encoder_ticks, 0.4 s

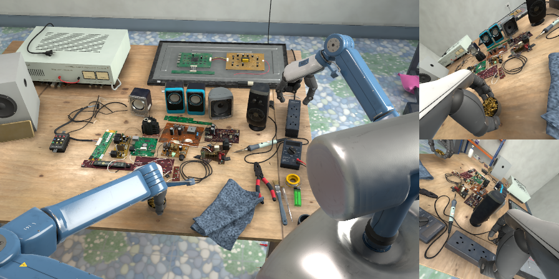R joints 27 49 7 79 70 -89 -46, 715 -639 551, -1 0 -100, 79 62 -1, 42, tips 20 23 173, 21 111 175, 9 62 106, -14 57 94, -30 55 85. L joints 94 34 -114 113 45 -52 74, 691 33 507, 0 1 -100, -90 43 0, 51, tips 21 -29 177, 34 -101 178, 9 -103 178, -15 -60 79, -31 -59 72. Torso joints 7. Camera -48 410 1575, 55 -45 -70, -64 -77 -2
2356,2603,2127,2947,2846,1030,1522,42,20,23,173,21,111,175,9,62,106,-14,57,94,-30,55,85,3117,2439,747,3338,2562,1457,2890,51,21,-29,177,34,-101,178,9,-103,178,-15,-60,79,-31,-59,72,7

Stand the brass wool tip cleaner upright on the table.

2354,2602,2129,2947,2844,1031,1520,42,19,22,173,22,110,174,9,62,106,-14,58,94,-30,55,85,3091,2394,738,3286,2566,1537,2808,37,23,-44,175,33,-94,176,9,-95,176,-15,-61,79,-30,-59,73,9
